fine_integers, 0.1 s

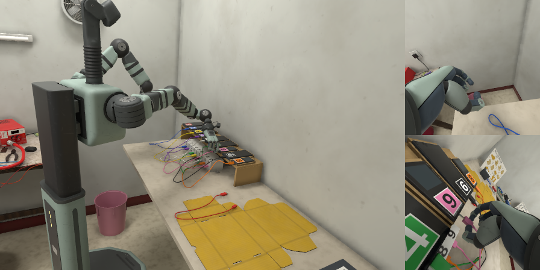R 541 -248 109, -7 -7 -100, -43 -90 9, 2, tips 15 28 91, 19 47 92, 6 38 53, -8 36 47. L 526 257 204, 50 0 -87, 0 -100 0, 11, tips 15 -23 90, 15 -56 92, 5 -37 62, -9 -34 55. Base. Camera -462 -1015 647, 72 61 -33, 66 -75 8
54120,-24790,10852,29787,-6859,-799,212,1496,2786,9092,1876,4733,9172,571,3784,5304,-825,3575,4742,52571,25725,20396,30340,0,8044,1122,1473,-2281,9042,1453,-5626,9183,529,-3699,6215,-864,-3393,5525,0,0,0

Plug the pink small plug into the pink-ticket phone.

54102,-24748,10832,29756,-7372,-1159,0,1788,3786,8592,1736,3799,8555,571,3742,5312,-820,3501,4796,52561,25739,20397,30335,0,8064,1137,1477,-2261,9044,1453,-5631,9179,527,-3691,6263,-866,-3392,5535,-3,-1,0
